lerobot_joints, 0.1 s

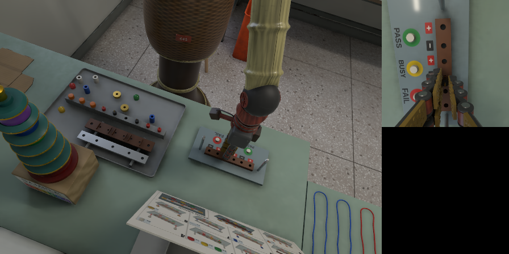R joints -16 45 28 73 0 34 -59, 659 181 58, -1 0 -100, 97 -26 -1, 9. Torso joints 340. Base. Camera 1016 -1 743, -53 8 -84, -6 99 13
{"j1.pos": -16.0, "j2.pos": 44.7, "j3.pos": 27.8, "j4.pos": 73.2, "j5.pos": 0.0, "j6.pos": 34.5, "j7.pos": -59.1, "grip.pos": 7, "t1.pos": 339.8, "forward.pos": 0.0, "left.pos": 0.0, "turn_left.pos": 0.0}

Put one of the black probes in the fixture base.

{"j1.pos": -16.1, "j2.pos": 44.9, "j3.pos": 27.9, "j4.pos": 73.1, "j5.pos": 0.0, "j6.pos": 34.3, "j7.pos": -59.0, "grip.pos": 0, "t1.pos": 339.8, "forward.pos": 0.1, "left.pos": 0.0, "turn_left.pos": 0.0}
